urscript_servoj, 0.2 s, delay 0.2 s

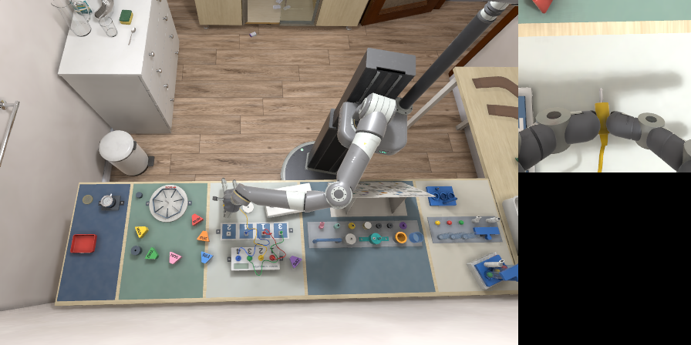R joints 10 102 -79 77 83 66 65, 473 -581 840, 2 -35 -94, -99 -12 3, 5, tips 0 -16 157, 30 126 156, 0 12 162, -30 126 155. Torso joints 898. Base. Camera 765 -396 2279, -33 -3 -94, -18 98 3
servoj([0.1742, 1.7861, -1.3860, 1.3434, 1.4408, 1.1597, 1.1408])
rq_move(247)
set_thumb([0.000, -0.016, 0.157])
set_index([0.030, 0.126, 0.156])
set_middle([0.000, 0.012, 0.162])
set_ring([-0.030, 0.126, 0.155])
set_torso([0.898])
set_base([0.000, 0.000, 0.0000])

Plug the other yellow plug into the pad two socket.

servoj([0.3082, 1.6738, -1.3490, 1.2542, 1.3319, 1.3835, 1.2240])
rq_move(255)
set_thumb([0.000, -0.008, 0.152])
set_middle([0.000, -0.003, 0.152])
set_torso([0.899])
set_base([0.000, 0.000, 0.0001])
